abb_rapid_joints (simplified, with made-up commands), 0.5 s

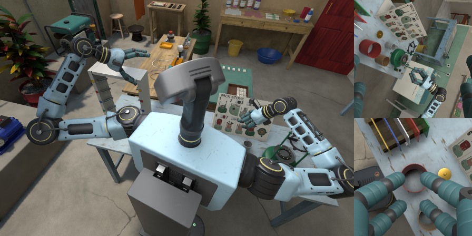R joints 63 66 -55 120 97 -75 68, 443 -159 439, 15 50 -85, 96 -29 -1, 15, tips 19 -16 131, 19 16 131, -19 16 131, -19 -16 131. L joints 96 130 -47 129 -33 76 -20, 291 329 683, 65 -52 -55, 48 -28 83, 112, tips 19 66 131, 19 -66 131, -19 -66 131, -19 66 131. Torso joints 876. Base. Camera -247 -94 1098, 62 27 -73, 43 -90 3
T_ROB_R: MoveAbsJ [62.7,65.5,-54.8,120.3,97.4,-74.9,67.8], v10, fine, tool0;
T_ROB_R: g_MoveTo 15.4;
T_ROB_R: Set_thumb [18.6,-16.0,131.3];
T_ROB_R: Set_index [18.6,15.6,131.2];
T_ROB_R: Set_middle [-18.6,15.6,131.2];
T_ROB_R: Set_ring [-18.6,-15.6,131.2];
T_ROB_L: MoveAbsJ [95.6,130.2,-47.5,129.0,-32.8,75.8,-20.1], v10, fine, tool0;
T_ROB_L: g_MoveTo 111.7;
T_ROB_L: Set_thumb [18.6,66.1,131.0];
T_ROB_L: Set_index [18.6,-66.1,131.0];
T_ROB_L: Set_middle [-18.6,-66.1,131.0];
T_ROB_L: Set_ring [-18.6,66.1,131.0];
Set_torso [875.6];
Set_base [0.0,0.0,0.0];

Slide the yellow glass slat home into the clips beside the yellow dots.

T_ROB_R: MoveAbsJ [62.5,66.2,-54.6,120.5,97.8,-74.7,67.4], v500, fine, tool0;
T_ROB_R: Set_thumb [18.6,-15.9,131.7];
T_ROB_R: Set_index [18.6,15.8,131.5];
T_ROB_R: Set_middle [-18.6,15.8,131.5];
T_ROB_R: Set_ring [-18.6,-15.8,131.5];
T_ROB_L: MoveAbsJ [95.6,130.2,-46.9,129.5,-32.6,75.7,-19.5], v500, fine, tool0;
Set_base [-51.6,113.0,15.8];
